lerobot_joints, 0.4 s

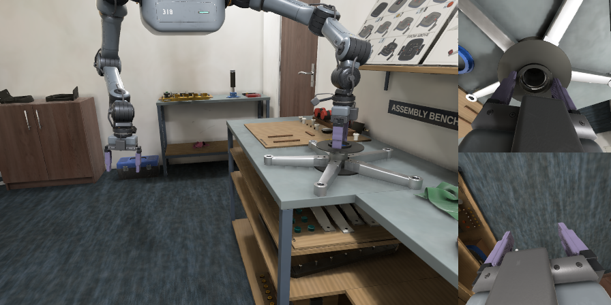R joints -42 12 -4 112 2 -68 21, 171 -295 -11, 4 -11 -99, -21 -97 10, 94. L joints 54 51 -78 70 -67 -15 144, 486 406 91, 0 0 -100, 65 -76 0, 73. Torso joints 542. Base. Camera 1268 -228 363, -91 29 -30, 31 95 -3
{"right_j1.pos": -41.9, "right_j2.pos": 12.0, "right_j3.pos": -4.1, "right_j4.pos": 111.5, "right_j5.pos": 1.8, "right_j6.pos": -67.8, "right_j7.pos": 21.2, "right_grip.pos": 100, "left_j1.pos": 54.3, "left_j2.pos": 50.6, "left_j3.pos": -77.6, "left_j4.pos": 70.3, "left_j5.pos": -67.0, "left_j6.pos": -15.2, "left_j7.pos": 144.5, "left_grip.pos": 78, "t1.pos": 541.6, "forward.pos": 0.0, "left.pos": 0.0, "turn_left.pos": 0.0}

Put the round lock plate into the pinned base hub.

{"right_j1.pos": -41.9, "right_j2.pos": 12.0, "right_j3.pos": -4.1, "right_j4.pos": 111.5, "right_j5.pos": 1.8, "right_j6.pos": -67.8, "right_j7.pos": 21.2, "right_grip.pos": 100, "left_j1.pos": 52.7, "left_j2.pos": 48.6, "left_j3.pos": -78.2, "left_j4.pos": 66.6, "left_j5.pos": -64.2, "left_j6.pos": -15.0, "left_j7.pos": 142.2, "left_grip.pos": 68, "t1.pos": 541.7, "forward.pos": 0.0, "left.pos": 0.0, "turn_left.pos": 0.0}
